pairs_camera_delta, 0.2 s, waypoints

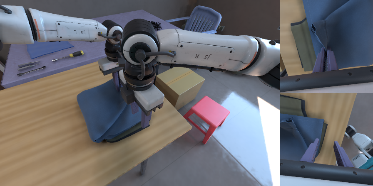R 0 81 405, 0 65 76, 55 63 -54, 50. L -100 -26 584, -3 67 74, -83 39 -39, 7. Base. Head 3 49. Camera 496, 0 -65 -76

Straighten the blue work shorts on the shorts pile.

R: position x=+0 y=+0 z=+0 | L: position x=+7 y=-6 z=-1 rotation rx=+0.5 ry=+0.5 rz=-0.4 grip=-1 | base forward=+0 left=+0 turn_left=+0.0 | head pan=+0.1 tilt=+0.0
